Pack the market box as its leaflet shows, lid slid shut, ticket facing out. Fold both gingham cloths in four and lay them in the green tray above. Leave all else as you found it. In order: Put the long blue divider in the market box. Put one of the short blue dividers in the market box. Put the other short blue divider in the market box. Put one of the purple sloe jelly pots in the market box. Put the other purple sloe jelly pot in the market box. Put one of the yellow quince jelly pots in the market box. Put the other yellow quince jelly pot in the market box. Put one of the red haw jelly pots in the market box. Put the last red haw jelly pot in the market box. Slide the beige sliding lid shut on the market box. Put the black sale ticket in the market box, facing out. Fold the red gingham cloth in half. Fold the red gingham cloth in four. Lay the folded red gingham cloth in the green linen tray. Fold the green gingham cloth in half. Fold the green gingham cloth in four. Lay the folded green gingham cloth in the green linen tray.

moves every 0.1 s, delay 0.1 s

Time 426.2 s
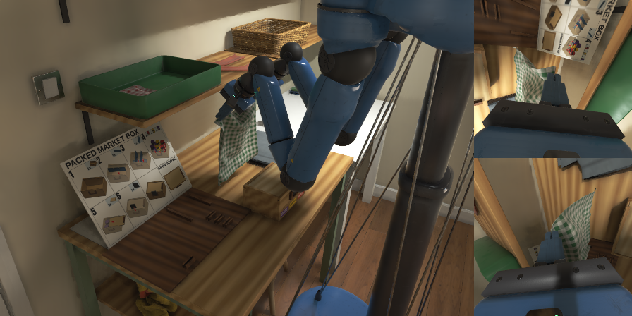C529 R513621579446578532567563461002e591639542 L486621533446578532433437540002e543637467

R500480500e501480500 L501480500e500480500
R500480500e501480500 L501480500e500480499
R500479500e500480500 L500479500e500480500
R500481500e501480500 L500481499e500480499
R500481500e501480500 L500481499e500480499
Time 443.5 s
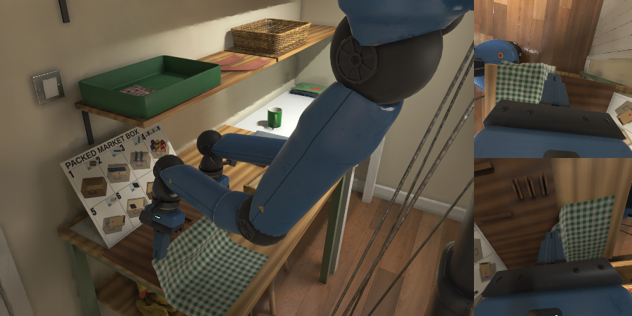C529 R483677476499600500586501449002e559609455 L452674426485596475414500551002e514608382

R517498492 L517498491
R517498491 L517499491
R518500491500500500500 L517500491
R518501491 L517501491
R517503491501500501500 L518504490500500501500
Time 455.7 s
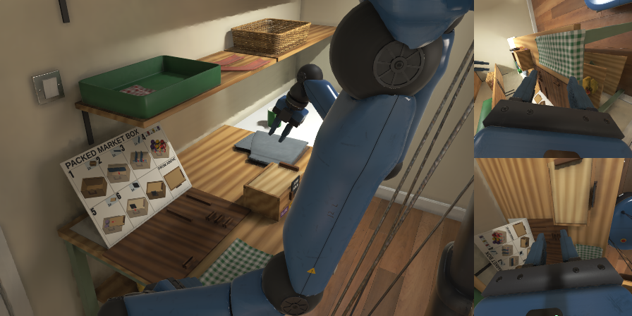C529 R532636525465592520579540454030e591617453 L474678400543553573449581472061e522616353

L497500502504495484500
L496499502504495485500
L497499502503495486504
L498500502502497489500
L498499501501498493500
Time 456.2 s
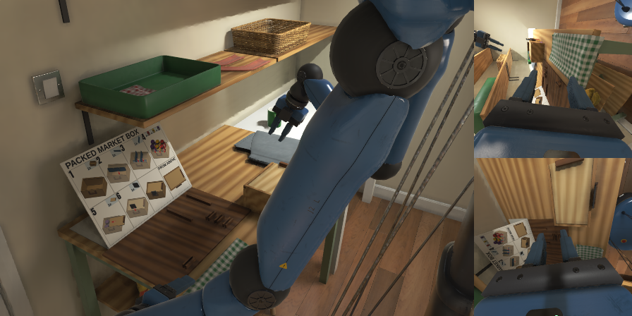C529 R532636526465591520579540454030e591617453 L472678401548533581478594474061e510612352

hold
hold
L500500500500500500500
hold
L500500500
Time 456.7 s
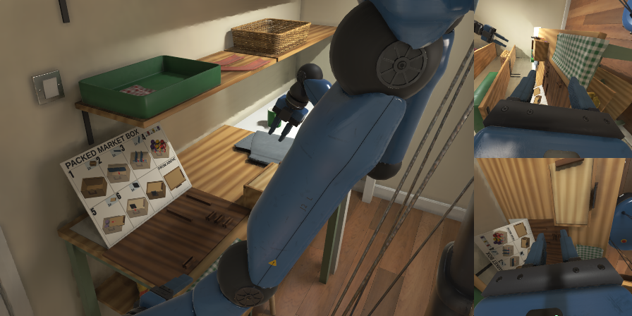C529 R532636526465591520579540454030e591617453 L472677402549529582485596475065e506611352

L500500500500500500503
hold
L500500500
R500503500e500504499 L500503500500500500494e501504500
R500510500e500511499 L500510500e501511500
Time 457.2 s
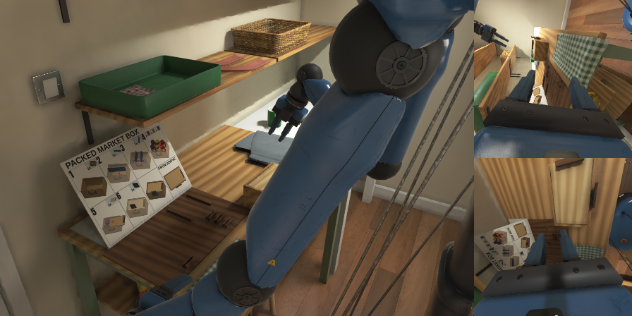C529 R532636526465591520579540454030e591617453 L472678402549529582485596475068e506611352

R500517500e500518499 L500517500e501518500
R500522500e501521499 L500522500500500500504e498520500
R500527500e502521497 L500527500e492517500
R500524500e501520498 L500524500e494517500
R500520500e501520499 L500520500e500519500
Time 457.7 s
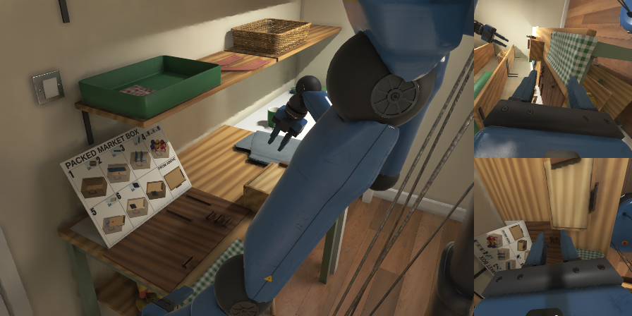C529 R532646526465591520579540454030e591626453 L472688402549529582485596475062e504619352

R500518500e500520500 L500519500e502521500
R501520500e500521499 L500520499e500521500
R500519500e500521500 L500519499e502521500
R500520500e500520499 L500520500e501521500
R500520500e501520499 L501520500e500520500
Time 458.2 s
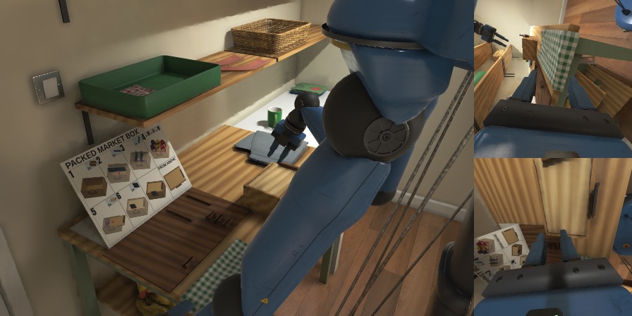C529 R532658526465591520579540454030e591638453 L472699401549529582485596475062e504630352

R500519500e500520499 L500519500e501520500
R500515500e499520501 L500516500e506523500
R500509500e499517502 L500510500e509521500
hold
R500500500
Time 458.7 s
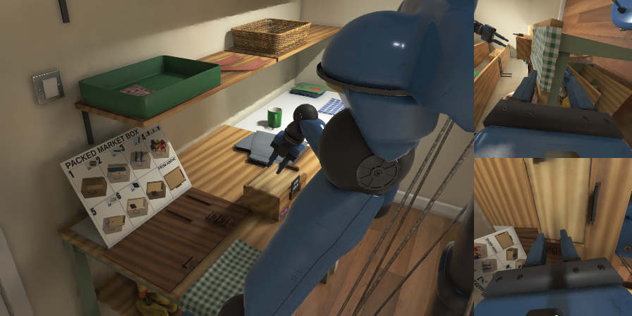C529 R532667526465591520579540454030e591648453 L472709401549529582485596475062e506642352

hold
hold
hold
L503500504500500500495
L506501508500500500490
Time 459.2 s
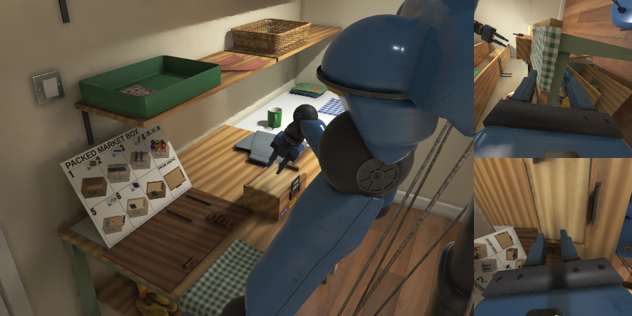C529 R532667526465591520579540454030e591649453 L472709402549529582485596475062e506642352

L508501512
L510501515500500500492
L511502515
L510502514
L507500512
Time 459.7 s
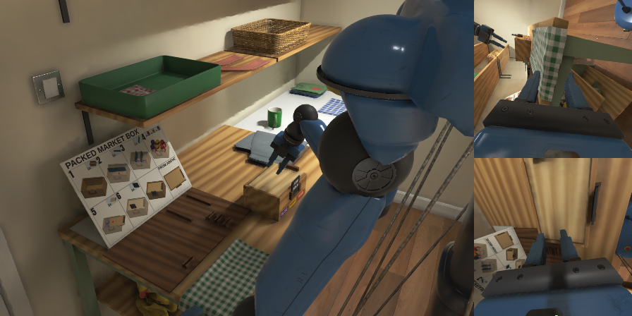C529 R532667526465591520579540454030e591649453 L477710409549529582485596475050e511644354

L506499510
L505499508
L504499506
L503498504
L502496503
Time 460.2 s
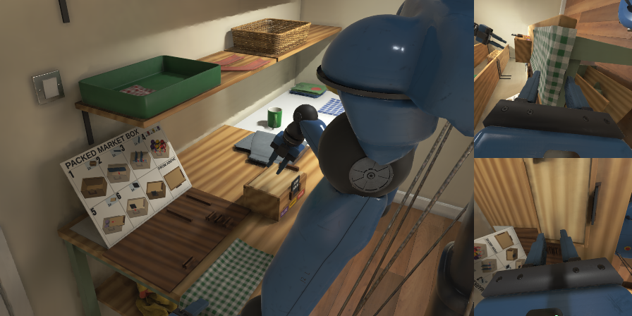C529 R532667526465591520579540454030e591649453 L480709414549529582485596475050e515645356

L501495501
L500495499
L499495498
L498494498
L499494497
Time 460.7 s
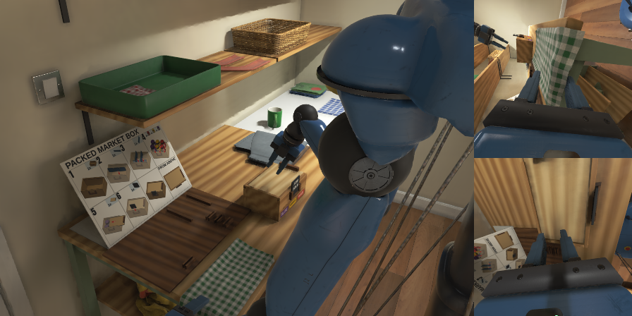C529 R532667526465591520579540454030e591649453 L480706414549529582485596475050e517646355

L499494497
L499495498
L499495499
L500495500
L501495501
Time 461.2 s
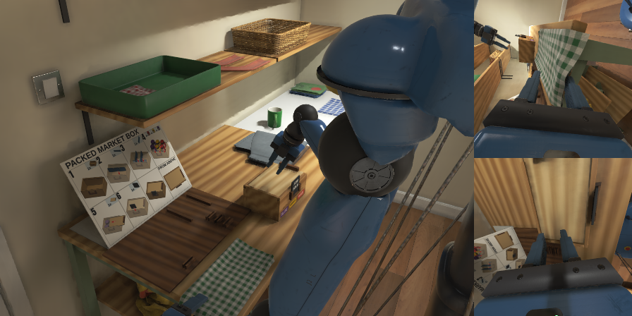C529 R532667526465591520579540454030e591649453 L479704413549529582485596475050e519646355

L501496502
L501497502
L501497502
L502497502
L502498502
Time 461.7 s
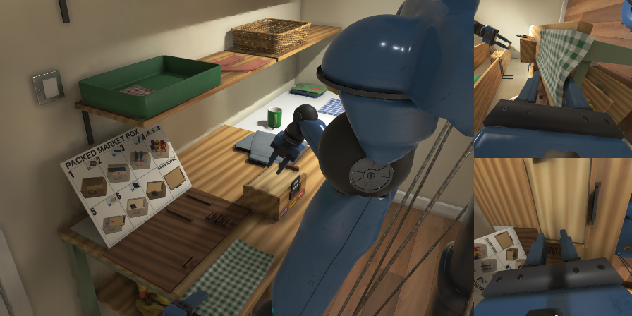C529 R532667526465591520579540454030e591649453 L479702414549529582485596475050e520647355

L501499502
hold
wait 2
L500500499500500500492
L500501499500500500483
L500503499
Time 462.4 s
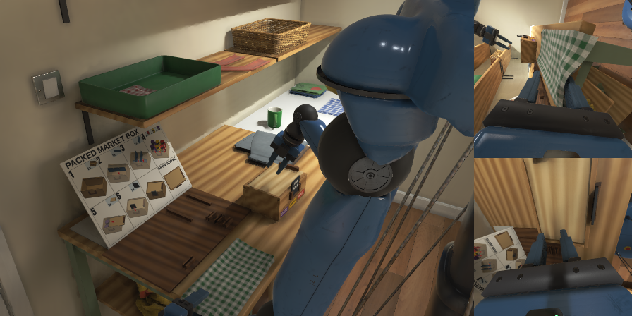C529 R532667526465591520579540454030e591649453 L480701414549529582485596475050e521647355

L500504499500500500475
L500504499
L499503499500500501477
L499503499
L499503499500500500493
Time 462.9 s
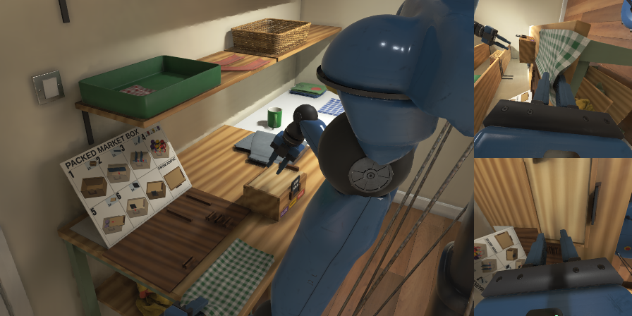C529 R532667526465591520579540454030e591649453 L480703414549529582485596475015e520647355

L499503499
L499504499500500500495
L500504499
L500503499
L500503499
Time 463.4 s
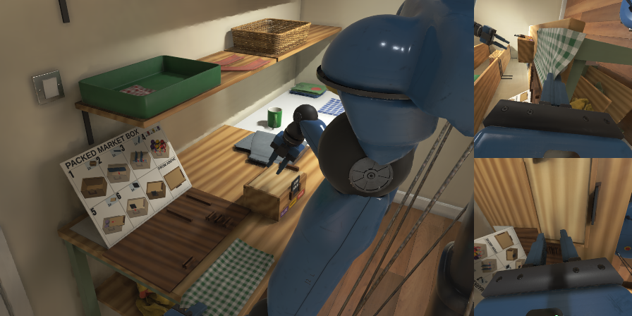C529 R532667526465591520579540454030e591649453 L479705413549529582485596475003e518646355

hold
L500501500
L499501500
hold
L500500499
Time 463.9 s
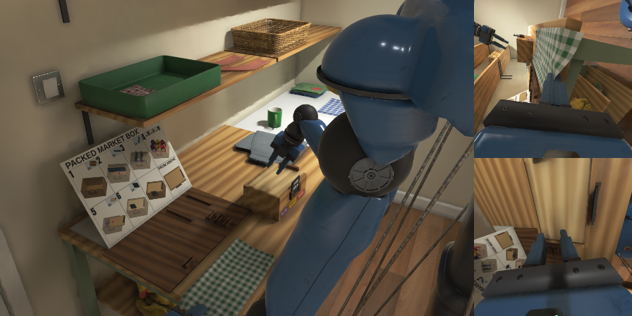C529 R532667526465591520579540454030e591649453 L479706413549529582485596475003e517646355

hold
hold
L500500500
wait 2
L501498501
L501496501499500501500
L501494502497500502500
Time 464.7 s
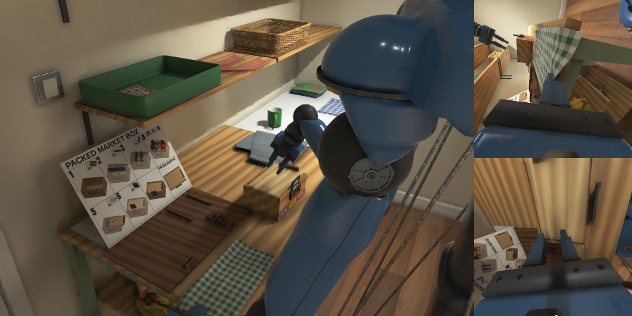C529 R532667526465591520579540454030e591649453 L479706413549529582485596475003e517646355

L502491502496500502500
L502489503496500502500
L503489504495500503500
L504487506494500504500
L505484507493500505500
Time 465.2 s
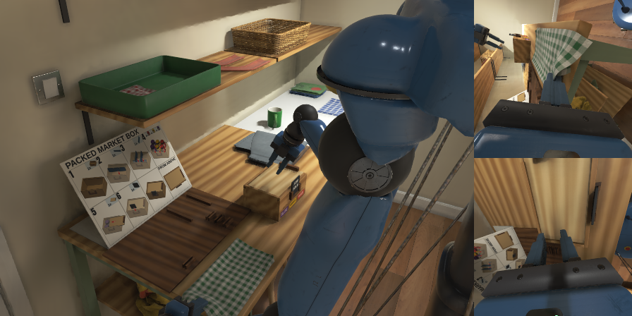C529 R532667526465591520579540454030e591649453 L480701415547540579480592466003e527648355

L505483508492500505500
L505483508491500505500
L505484509490500506500
L506485510490500507500
L506486510490500507500
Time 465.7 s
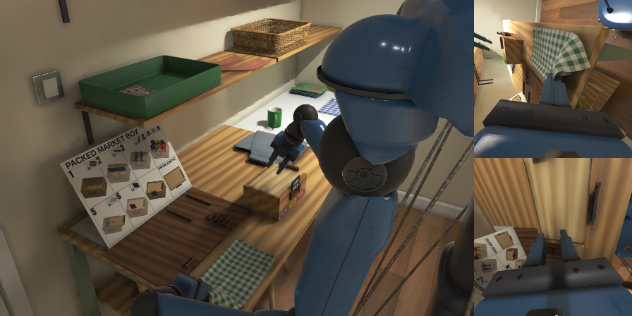C529 R532667526465591520579540454030e591649453 L483693419542556571471583452003e534649354

L507486511489500506500
L507487512489500506500
L507488512489500507500
L507489512489500507500
L508491513488500507500
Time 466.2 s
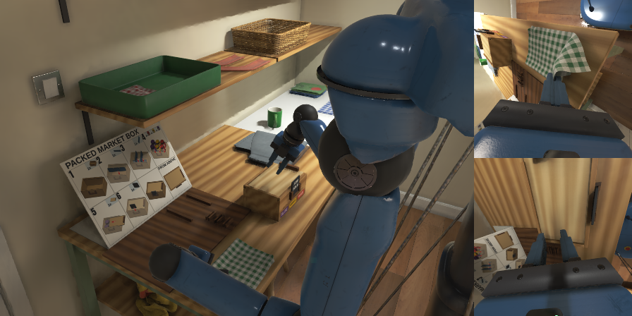C529 R532667526465591520579540454030e591649453 L486685425534575557462566436003e537649354

L509493514487500507500
L509494514487500508500
L509495514487500508500
L508495514488500507500
L506496511491501505500
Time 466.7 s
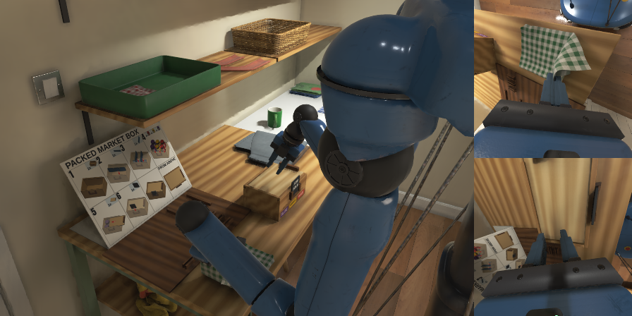C529 R532667526465591520579540454030e591649453 L491681433521591537454542422003e535649358

L504497507494500504500
L503498503497500502500
hold
L500499499500500500500
hold
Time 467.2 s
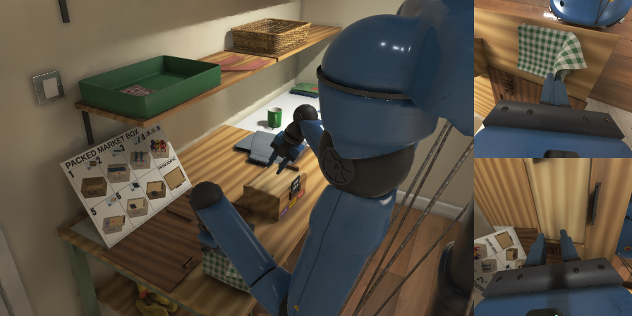C529 R532667526465591520579540454030e591649453 L493680437516595527451531418003e533648362

L500500500
hold
hold
L500501500
hold
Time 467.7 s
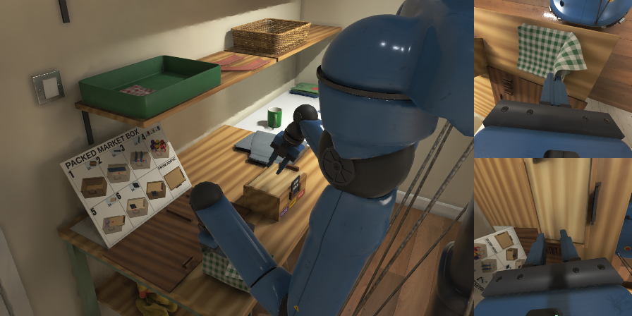C529 R532667526465591520579540454030e591649453 L493680437516595527452531418003e533648362

hold
hold
hold
hold
L501500503498500501500
L503501506495500503500
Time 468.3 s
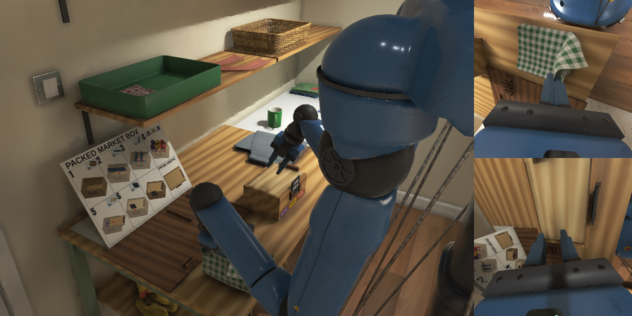C529 R532667526465591520579540454030e591649453 L493680437516595527452531418003e533648362

L506502510493500505500
L508502513491500506500
L509502514490500506500
L509503514489500506500
L509504514489500506500
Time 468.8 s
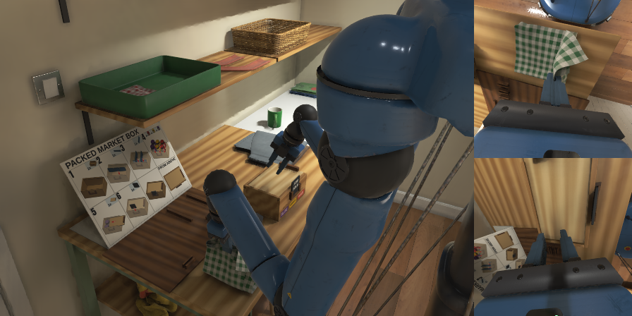C529 R532667526465591520579540454030e591649453 L496682443507599513450515415003e531647369

L509506514490500506500
L508508513491500506500
L508509513491500506500
L508509513491500506500
L508510513491500505500
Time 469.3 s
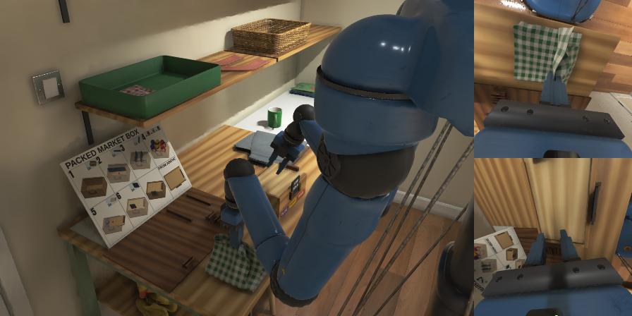C529 R532667526465591520579540454030e591649453 L501686450496600493449492414003e531644381

L507511512491500505500
L507511510492500505500
L506511509493500505500
L505512508493500504500
L505512508493500504500
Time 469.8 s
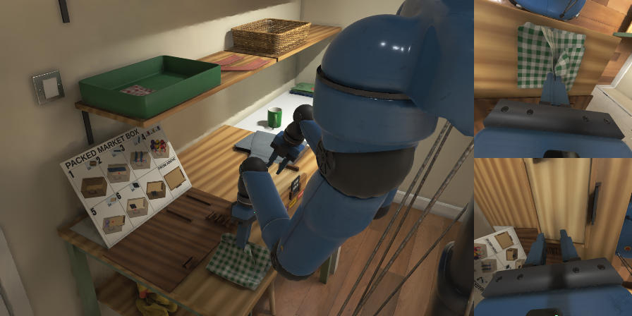C529 R532667526465591520579540454030e591649453 L505692457486596477451473417003e532639393

L505511508494501504500
L504510506495500504500
L503510504496500503500
L502509503497500502500
L502508503497500501500
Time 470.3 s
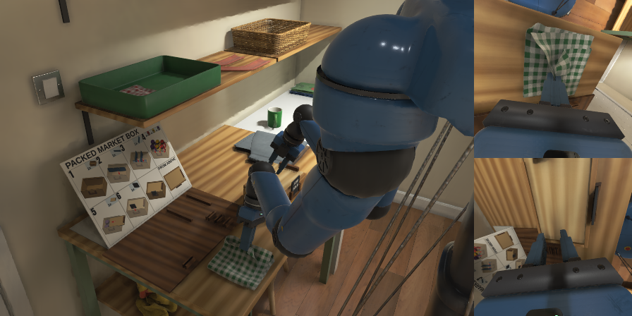C529 R532667526465591520579540454030e591649453 L507698460479592466453460421003e533633402

L501506502498500501500
L501503502499500501500
hold
L500500500
hold
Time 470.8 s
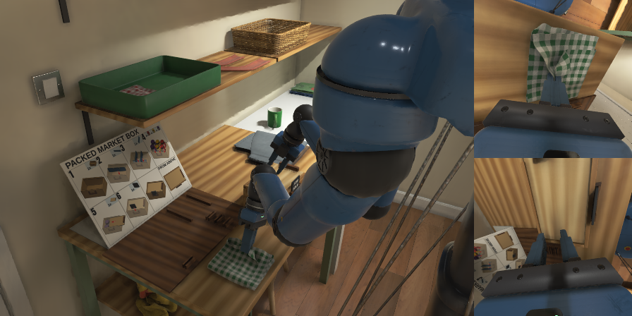C529 R532667526465591520579540454030e591649453 L508701461478590462454456423003e533631406

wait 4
L500500500500500500514
L501500500500500500516
hold
L501500500500500500522
L501500501501500499500
L502500502501500499507
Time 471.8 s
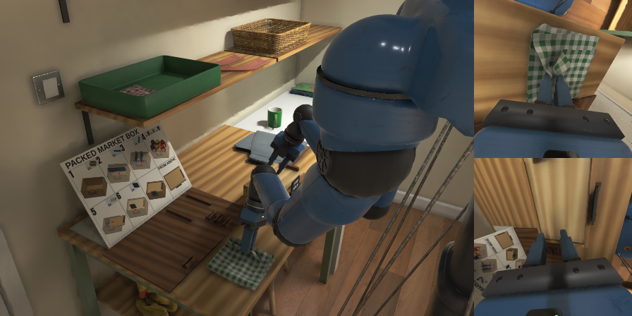C529 R532667526465591520579540454030e591649453 L508702461478590463454457422018e533631406

L503500502502500499500
L505500503503500499500
L507501503503500498500
L508501503503500498500
L508501504503500498500
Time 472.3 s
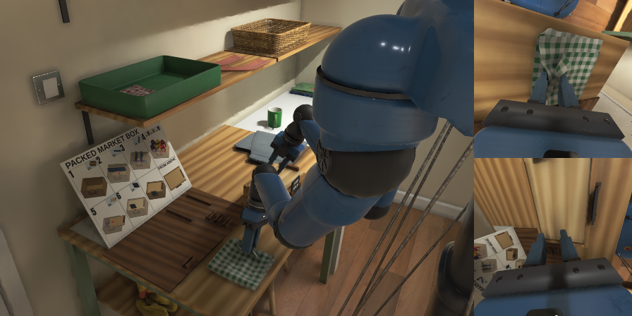C529 R532667526465591520579540454030e591649453 L510702463480592466453461421025e533632405

L508501504504500498500
L507500504504500498500
L508500503503500498503
L508499502503500498500
L507496502504500498505
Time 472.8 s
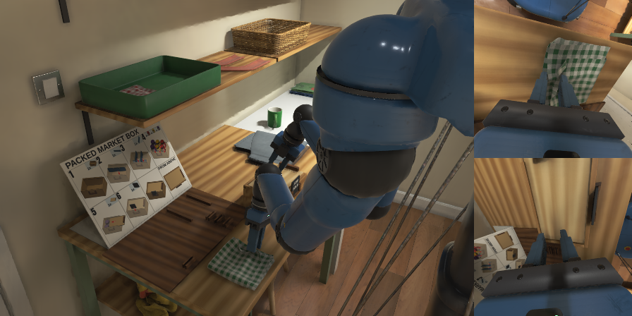C529 R532667526465591520579540454030e591649453 L514702465484595473452468418025e535633403

L506493501504500497500
L505490500505500497500
L503488499505502497500
L501488497505505497504
L498488495506508497500
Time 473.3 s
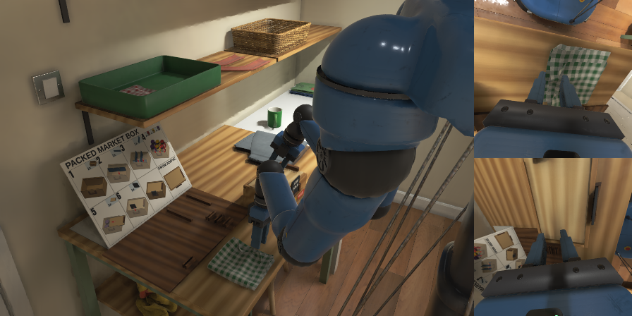C529 R532667526465591520579540454030e591649453 L517698466488598481449478417030e535637397

L495488495506511497500
L494488495506512497500
L495488495506512498504
L495488494506512498500
L495489494506511498500
